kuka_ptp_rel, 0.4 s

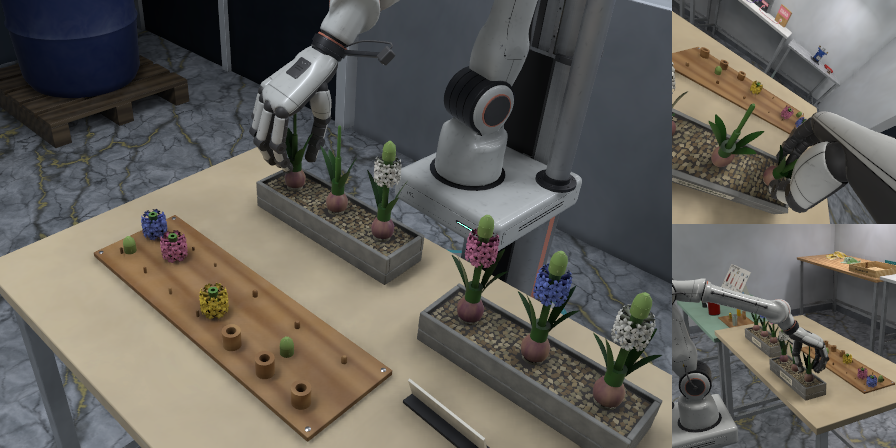R joints 12 -19 129 -3 40 -22, 506 -61 115, -1 -1 -100, 100 -9 -1, 35, tips 22 38 177, 30 95 178, 5 95 178, -18 94 172, -40 95 155. Torso joints 339. Base. Camera 1207 818 764, -55 -60 -58, -75 66 3

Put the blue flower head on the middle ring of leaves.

PTP_REL {A1 -0.06, A2 -0.34, A3 -1.01, A4 -0.72, A5 1.56, A6 -0.05}
GRIP(38.3)
SET_little({little_x 0.0, little_y 1.6, little_z 0.0})
